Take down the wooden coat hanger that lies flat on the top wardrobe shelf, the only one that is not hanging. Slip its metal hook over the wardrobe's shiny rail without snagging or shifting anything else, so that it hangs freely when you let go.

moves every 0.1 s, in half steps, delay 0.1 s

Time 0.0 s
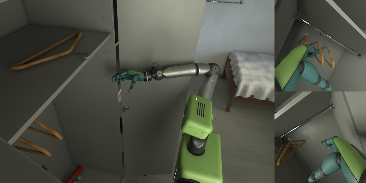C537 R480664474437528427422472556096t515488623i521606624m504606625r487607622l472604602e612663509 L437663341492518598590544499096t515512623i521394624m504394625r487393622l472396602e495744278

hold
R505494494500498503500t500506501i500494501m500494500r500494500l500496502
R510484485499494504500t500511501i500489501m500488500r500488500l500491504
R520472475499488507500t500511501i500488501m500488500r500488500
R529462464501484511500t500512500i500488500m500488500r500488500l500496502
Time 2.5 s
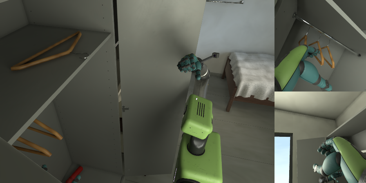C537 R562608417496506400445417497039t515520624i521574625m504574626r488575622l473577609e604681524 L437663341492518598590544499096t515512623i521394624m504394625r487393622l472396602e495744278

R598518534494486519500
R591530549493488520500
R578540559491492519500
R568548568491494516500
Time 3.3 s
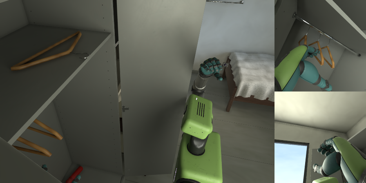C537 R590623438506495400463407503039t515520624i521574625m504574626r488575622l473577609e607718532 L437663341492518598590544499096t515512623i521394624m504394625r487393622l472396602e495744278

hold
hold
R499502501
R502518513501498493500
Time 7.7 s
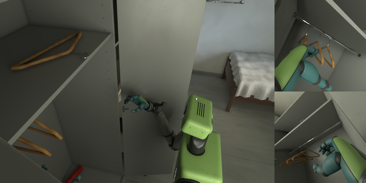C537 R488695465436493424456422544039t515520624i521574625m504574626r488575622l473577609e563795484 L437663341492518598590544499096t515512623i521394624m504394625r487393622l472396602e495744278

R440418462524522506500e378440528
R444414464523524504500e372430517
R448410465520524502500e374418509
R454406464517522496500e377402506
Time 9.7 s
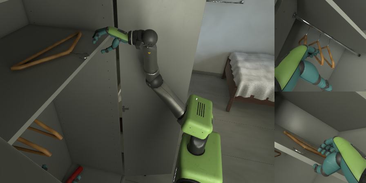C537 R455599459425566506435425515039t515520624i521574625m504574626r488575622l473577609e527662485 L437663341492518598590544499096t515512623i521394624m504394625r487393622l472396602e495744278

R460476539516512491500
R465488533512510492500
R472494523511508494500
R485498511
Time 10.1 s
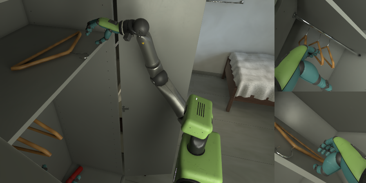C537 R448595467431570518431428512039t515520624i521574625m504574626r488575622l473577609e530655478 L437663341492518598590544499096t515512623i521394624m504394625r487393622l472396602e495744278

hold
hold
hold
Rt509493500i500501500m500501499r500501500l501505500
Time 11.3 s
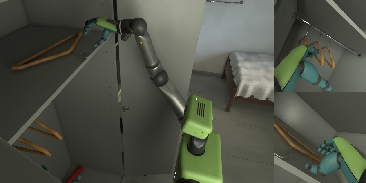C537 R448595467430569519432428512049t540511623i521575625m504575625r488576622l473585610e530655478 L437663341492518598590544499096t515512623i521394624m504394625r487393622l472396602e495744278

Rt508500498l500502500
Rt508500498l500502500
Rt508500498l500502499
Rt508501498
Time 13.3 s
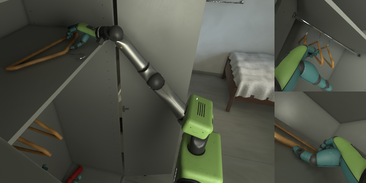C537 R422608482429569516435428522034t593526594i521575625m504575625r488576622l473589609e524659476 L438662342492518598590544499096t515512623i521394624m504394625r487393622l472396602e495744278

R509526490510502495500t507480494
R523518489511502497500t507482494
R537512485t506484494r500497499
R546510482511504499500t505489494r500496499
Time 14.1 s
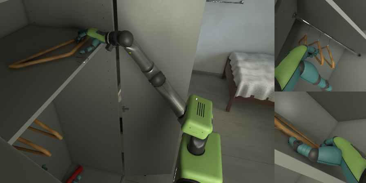C537 R437611475432570522435428523033t607527574i521575625m504576625r488572621l472590609e528663489 L437663341492518598590544499096t515512623i521394624m504394625r487393622l472396602e495744278

R546502469503508500500t501501497i500500501m500498501r500504501
R545502465501510499500t501502497m500496501r500506501
R543500464501516499500t501503496i500498500m500493499r500506500
R540500464501522499500t501503496i500496499m500491497
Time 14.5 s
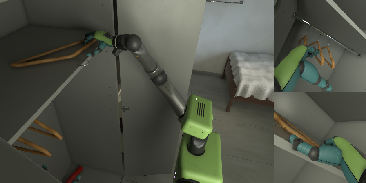C537 R446611468434569529437428528032t609530570i521577626m504577627r487579622l472590609e531661489 L437663341492518598590544499096t515512623i521394624m504394625r487393622l472396602e495744278

R537502461500522500500i500495499r500500499
R536502457499524499500i500495499m500492497r500497499
R533504454500524497500i500496499m501492497r500496500e515464459
R530504454500524497500i500497499e522460458
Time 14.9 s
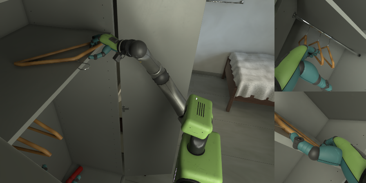C537 R455611459440569542444427539028t609531568i521574625m504575625r487577622l472590609e533655483 L437663341492518598590544499096t515512623i521394624m504394625r487393622l472396602e495744278

R527508457500524497500i500499499e522462458
R523510459499522499500i499500500e519468458
R515508468499514499500t500501499i499499501m500501501e514476467
R512504481499508499500t501501497i500500501m499507503e511484478
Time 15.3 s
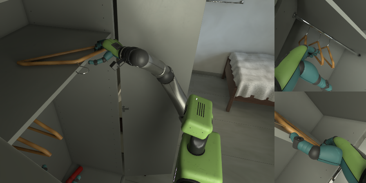C537 R459612452447569549449428547025t609532567i520574625m505569623r487576622l472590609e537648475 L437663341492518598590544499096t515512623i521394624m504394625r487393622l472396602e495744278

R507502493500506500500t502502496
R503500497500502500500
Rm500501500
hold
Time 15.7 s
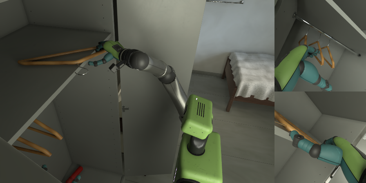C537 R460612451448569550450428548027t611533564i521575626m504575626r487576622l472590609e538647473 L437663341492518598590544499096t515512623i521394624m504394625r487393622l472396602e495744278

R499498501t495493512i500497500m500497500r500497500l500500501
R496496502497498500500t478482534m500497500l500494501
R495494503493494499500t455479549l500492501e509496502
R493492505486488501500t432485546l500489500e516494509
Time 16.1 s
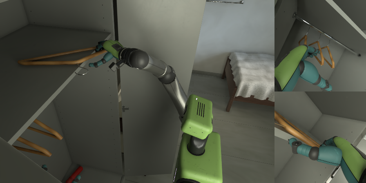C537 R459612451447571547449429549041t591516596i521572626m504572626r487573622l472585609e538647473 L437663341492518598590544499096t515512623i521394624m504394625r487393622l472396602e495744278

R495488506482482502500t424495528l500491500
R496488504476478503500t447499511l500494500
R497492503475476501500t474492502i500498499m500499499
R499494501475478501500t493506500i500493499m500496499
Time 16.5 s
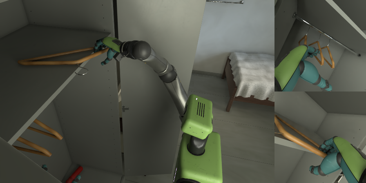C537 R458610451440576526442437551048t517509625i521572625m504572625r487573622l472575610e540647477 L437663341492518598590544499096t515512623i521394624m504394625r487393622l472396602e495744278

R499494501477478501500t498504500i500501500m500500499
R497496500482482502500t499509499i500502500m500501500
R500498500486490501500t500506499
Rt500507499i500501500
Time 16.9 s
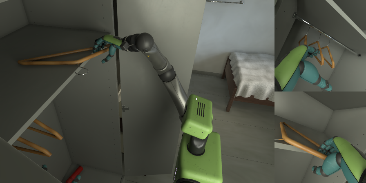C537 R458609451438578508436444553041t515516624i521571625m504572625r487573622l472575610e539649481 L437663341492518598590544499096t515512623i521394624m504394625r487393622l472396602e495744278

R499500499499498499500t500503499
Rt501513498i500494499m500497499
Rt500502500i500500501m500500501
Rt500504500i500498500m500499500r500495500l500495500
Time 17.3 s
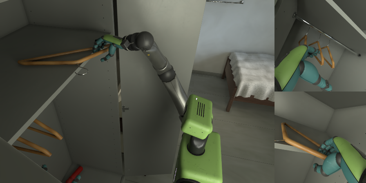C537 R458609451438578506435444552029t516525623i521568625m504570625r487573622l472575610e539649481 L437663341492518598590544499096t515512623i521394624m504394625r487393622l472396602e495744278

Rt499498501r500497500l500499500
R499502501t499502501i500494500m500495500r500494500l500496500
R496504504i500496500r500494500l500495500
R495504506t500504500i500496500m500496500l500496500
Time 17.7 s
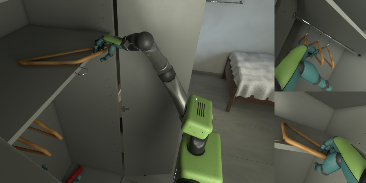C537 R457610451438578506435444552027t515525624i521566625m504567625r487567622l472570610e539650481 L437663341492518598590544499096t515512623i521394624m504394625r487393622l472396602e495744278

R493504505t500505500i500495500m500495500r500494500l500494500
R495504503t500505500m500495500r500494500l500494500
R496504504t500504500i500495500r500494500l501494499
Rt500504500i500495500m500495500r500494500l501493499
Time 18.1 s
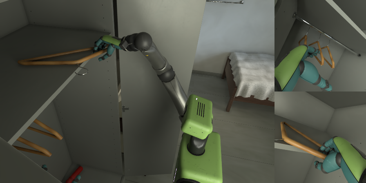C537 R456611452438578506435444552016t515530624i521561625m504562625r487559622l472563609e539650482 L437663341492518598590544499096t515512623i521394624m504394625r487393622l472396602e495744278

Rt500505500i500495500m500495500r500494500l500494500
R499500499t500505500i500495500m500495500r500494500
Rt500505500i500494500m500495500r500495500l500495500
Rt500505500i500494500m500495500l500495500
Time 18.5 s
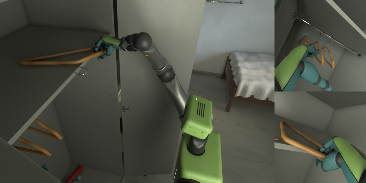C537 R456611452438578506435444552005t515536625i521555626m504556625r487552622l472557609e539650482 L437663341492518598590544499096t515512623i521394624m504394625r487393622l472396602e495744278

R500502500t500505500m500495500
R500502500499500501500t500505500i500498499m500496500
R501498499496500504500t500505498i500495498m500499499r500498500l500497500
R504494496493500507500t502516494i499489496m500497498r500496500l500496500
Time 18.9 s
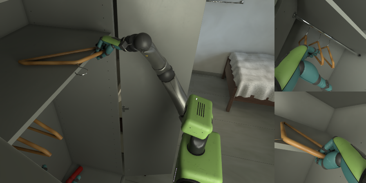C537 R456611452437577506436444553000t515540625i521551626m504551625r487550622l472552609e539651482 L437663341492518598590544499096t515512623i521394624m504394625r487393622l472396602e495744278

R508490494487498512500t503525487i498484493m501495496
R512488492481498515500t504527486i498482492m501494497
R514486491478498518500i496481491
R515484489477498520500t504522489l501498499
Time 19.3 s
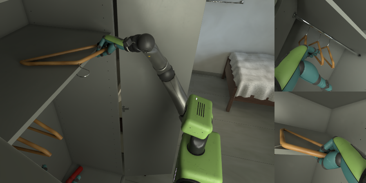C537 R458608450429570496442444559000t514547621i522549625m505550624r487547622l472549609e539652486 L437663341492518598590544499096t515512623i521394624m504394625r487393622l472396602e495744278

R516486488476498518500t505521490i496482491
R519488488476496518500t506521490m500494497
R525490484476496518500l499500500
R530494481474498520500i497482491
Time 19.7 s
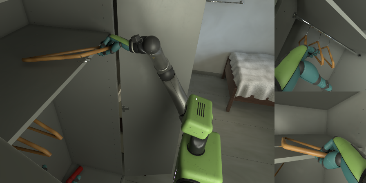C537 R462605446420557482448448568000t514547622i522548625m504550624r487547622l473547608e540654490 L437663341492518598590544499096t515512623i521394624m504394625r487393622l472396602e495744278

R533496481476498518500t507521490l498501501
R534498480475496516500
R537502479475492510500i498481491
R540506479475490504500t508521489
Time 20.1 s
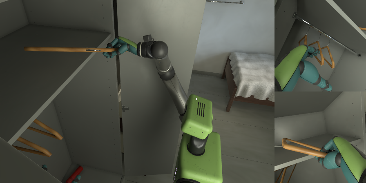C537 R469604441415543470451456576000t513547622i521549625m504550624r487547622l472548609e541656494 L437663341492518598590544499096t515512623i521394624m504394625r487393622l472396602e495744278

R540508479476486500500i498480490
R540506479477486498500t509521489
R530506484483488498500
R518504489489492498500
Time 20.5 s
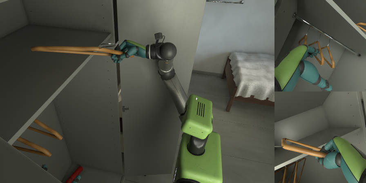C537 R477605437418537456444469577000t513547622i521548625m504550624r487547622l472547609e542658497 L437663341492518598590544499096t515512623i521394624m504394625r487393622l472396602e495744278

R507502495t509521490
hold
hold
R503500497497498500500t510521490
R508502494496498499500
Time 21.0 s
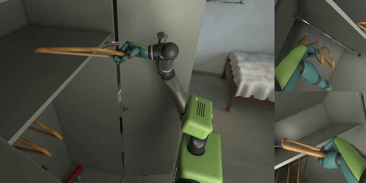C537 R478606436419537454443471577000t513547622i521548625m504550624r487547622l472547609e542658497 L437663341492518598590544499096t515512623i521394624m504394625r487393622l472396602e495744278

R513502488491496495500l499500500
R519502482487492494500
R524506476482490490500
R528508471479488487500
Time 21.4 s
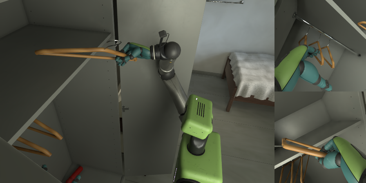C537 R481606432423536447439480576000t513547622i521549625m504550624r487547622l472547609e541658496 L437663341492518598590544499096t515512623i521394624m504394625r487393622l472396602e495744278

R533508466476486484500t511521490
R536510463472484483500l498500500
R536510463472484483500
R536510463472484483500i497480490
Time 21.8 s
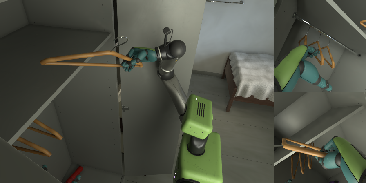C537 R489608424433533433430502571000t513547622i521549625m504550624r487547622l472547609e540657494 L437663341492518598590544499096t515512623i521394624m504394625r487393622l472396602e495744278

R537510461474484485500e500498497
R537510461475484483500e506496500
R538510464473484482500t511520490i497479489
R536512463473484482500l497500500
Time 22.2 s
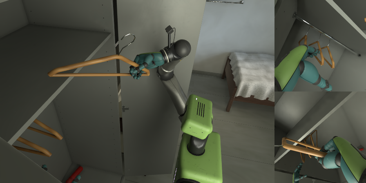C537 R498610415446526420424525560000t514547622i522549625m504550624r487547622l473547609e540657493 L437663341492518598590544499096t515512623i521394624m504394625r487393622l472396602e495744278

R532514467478490483500
R531518474482494481500t512520490
R527522481487498478500
R521526489494502476500e514488496
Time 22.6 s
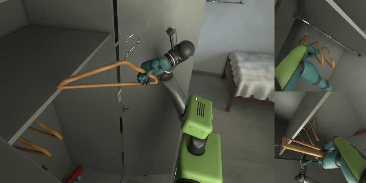C537 R505614408454520413425545550000t513547622i521549625m504550624r487547622l472547609e538657492 L437663341492518598590544499096t515512623i521394624m504394625r487393622l472396602e495744278

R513530498502510477500l496500500e530482503
R505536510507516480500t513520490e536482508
R488544516509520484500e542484513
R473550521508526488500e543488517
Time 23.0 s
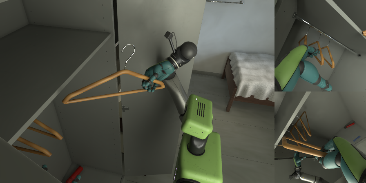C537 R507621409451529418438555556000t513547622i521549625m504550624r487547622l473548609e545653494 L437663341492518598590544499096t515512623i521394624m504394625r487393622l472396602e495744278

R462556528508530494500e526498515
R452558530507530498500e506506514
R441564533509532502500
R437566535509534505500t514519490l495500500e505506512
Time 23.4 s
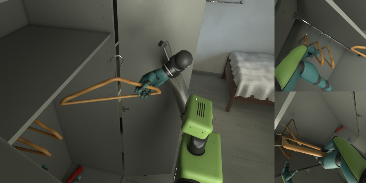C537 R497634415435535432455554571000t513547622i521549625m504550624r487547622l473548609e548654497 L437663341492518598590544499096t515512623i521394624m504394625r487393622l472396602e495744278

R435568533507536507500e512500508
R435566533507536507500e501500501
R434568535509536505500e488504495
R434566532507534507500
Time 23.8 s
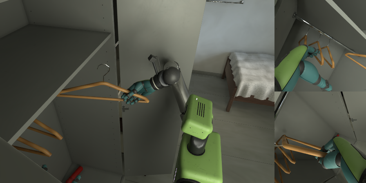C537 R483649424419535454473547584000t514547622i521549625m504550624r487547622l472549609e548655498 L437663341492518598590544499096t515512623i521394624m504394625r487393622l472396602e495744278

R433562534506532505500
R431556532506530505500
R428546532506524505500m501494497
R427534531503518505500
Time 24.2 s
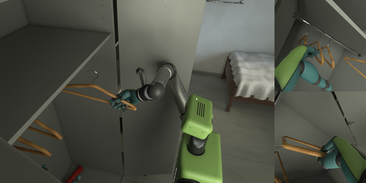C537 R467662432409534476491542590000t514547622i521549625m504550624r487547622l472549609e541657495 L437663341492518598590544499096t515512623i521394624m504394625r487393622l472396602e495744278

R425522533500512503500
R424512531500506503500i497478489
R421502529499502504500e479514497
R420496530l495499500
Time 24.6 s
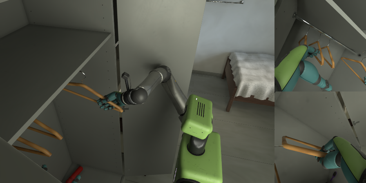C537 R450666439407532483497542591000t514547622i522550625m505550624r487547622l472549609e535661494 L437663341492518598590544499096t515512623i521394624m504394625r487393622l472396602e495744278

R420492530497498503500i497477488
R420492530497496503500t513520490m500494497
R427492528497496503500e470524495
R433492524497498503500l496498499
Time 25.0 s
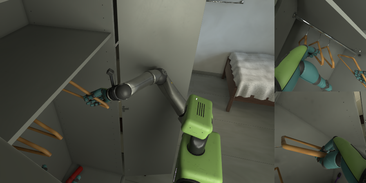C537 R433665446407530481496543590000t514546622i521549625m504550624r487547622l471549609e529665493 L437663341492518598590544499096t515512623i521394624m504394625r487393622l472396602e495744278

R444494520499498504500
R457494515499498504500
R472496510l495499500
R482498505
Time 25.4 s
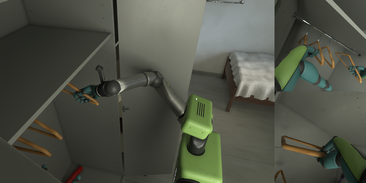C537 R421664450406528479494545589000t514546622i521549625m504550624r487547622l472548608e525668491 L437663341492518598590544499096t515512623i521394624m504394625r487393622l472396602e495744278

R492498503
hold
hold
hold
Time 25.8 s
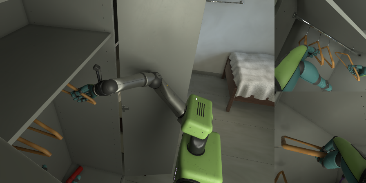C537 R420664451406528479493545589000t514546622i521549625m504550624r487547622l472549609e525668491 L437663341492518598590544499096t515512623i521394624m504394625r487393622l472396602e495744278

hold
R497498500499500501500
R493496499497498500500
R486494498496498499500
R480492498494498500500
R477490498493496499500l495498500
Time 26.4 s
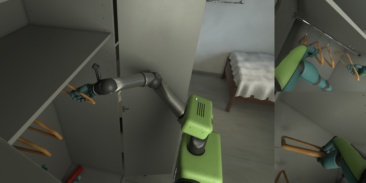C537 R418663450407528478493547588000t514546622i521549625m504550624r487547622l472549609e524669489 L437663341492518598590544499096t515512623i521394624m504394625r487393622l472396602e495744278

R477490498493496499500
R477490498492496500500
R479490497493496499500l495498499
R480492501494498500500
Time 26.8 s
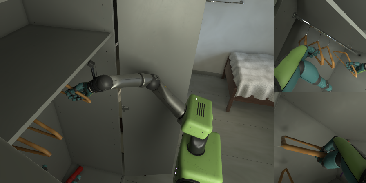C537 R413661450408527473491553585000t514546622i521549625m504550624r487547622l471549609e521669486 L437663341492518598590544499096t515512623i521394624m504394625r487393622l472396602e495744278

R482494502t513520490
R482498502
R482500502500500500500
R483502504
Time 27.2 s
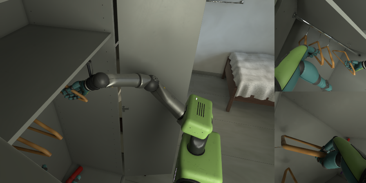C537 R408660450408527472490554583000t514546622i521549625m504550624r487547622l472549609e519670484 L437663341492518598590544499096t515512623i521394624m504394625r487393622l472396602e495744278

R485502505
R486504504
R486506504
R486508504
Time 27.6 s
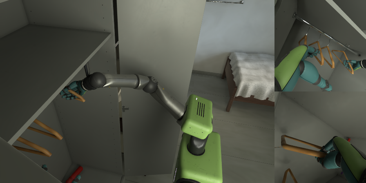C537 R405661451408527472490554583000t514546622i521549625m504550624r487547622l472549609e517671482 L437663341492518598590544499096t515512623i521394624m504394625r487393622l472396602e495744278

R489510503
R490512502
R490512502l495498500
R493512499497500500500
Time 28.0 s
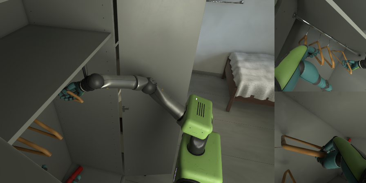C537 R403663452408527472490554583000t514546622i521549625m504550624r487547622l472549609e516672482 L437663341492518598590544499096t515512623i521394624m504394625r487393622l472396602e495744278

R498510496496500499500
R502506491493500496500
R504504487491500495500l496497499
R505504486490500496500
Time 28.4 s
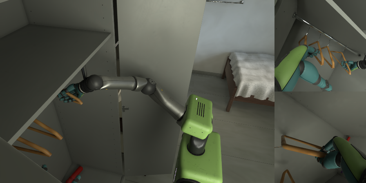C537 R402665450408527471492558581000t514546622i521549625m504550624r487547622l471549609e515673481 L437663341492518598590544499096t515512623i521394624m504394625r487393622l472396602e495744278

R506504484489500498500l497497499
R505500486489498498500
R505500486489498498500
R504500490490498499500
